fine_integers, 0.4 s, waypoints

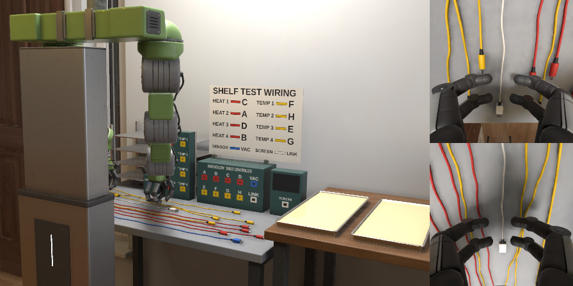R 455 72 829, 0 0 -100, 100 -5 0, 33, tips 18 -26 130, 18 22 130, -18 23 130, -18 -23 130. L 480 390 829, 0 0 -100, -100 5 0, 33, tips 18 27 131, 18 -22 130, -18 -22 130, -18 22 130. Base. Camera -1099 -1027 1351, 87 47 -14, 48 -88 1
45509,7221,82930,22714,21662,17,3282,1842,-2632,13043,1842,2249,13048,-1842,2250,13047,-1842,-2252,13046,48016,39033,82852,-21637,22776,-98,3272,1842,2655,13100,1842,-2217,13037,-1842,-2218,13037,-1842,2216,13038,0,0,0

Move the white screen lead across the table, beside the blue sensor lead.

45521,7271,82939,22704,21669,28,2863,1842,-2305,13056,1842,2202,13032,-1842,2203,13031,-1842,-2205,13031,48022,39005,82896,-21641,22773,-106,2796,1842,2155,13000,1842,-2246,13009,-1842,-2246,13009,-1842,2244,13009,15,7,-1
